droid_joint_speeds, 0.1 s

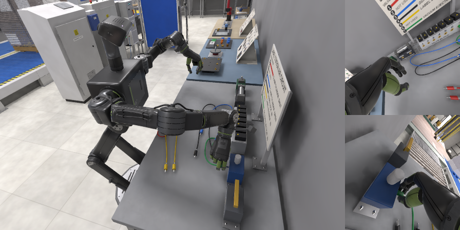R joints 99 18 -121 71 -89 100 -31, 531 -219 56, -4 0 -100, -18 -98 1, 9, tips 13 35 124, 24 59 126, 5 59 126, -10 43 56, -22 41 51. L joints 86 85 -54 138 83 -90 54, 351 309 254, 0 -1 -100, -100 -6 0, 24, tips 15 -28 124, 24 -66 126, 6 -67 125, -10 -40 66, -22 -39 60. Torso joints 419. Base. Camera 471 -752 749, -20 76 -61, 98 20 -8

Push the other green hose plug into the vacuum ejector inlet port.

[-0.01, -0.04, -0.02, -0.03, -0.03, -0.01, 0.05, 1.00, 0.000, 0.027, -0.016, -0.002, -0.017, -0.009, -0.001, -0.010, -0.005, 0.000, 0.000, 0.000, 0.000, 0.000, 0.000, 0.00, 0.01, 0.00, 0.00, 0.00, 0.01, -0.01, 0.75, 0.000, 0.000, 0.000, 0.000, 0.000, 0.000, 0.000, 0.000, 0.000, 0.000, 0.000, 0.000, 0.000, 0.000, 0.000, 0.000, 0.000, 0.000, 0.00]
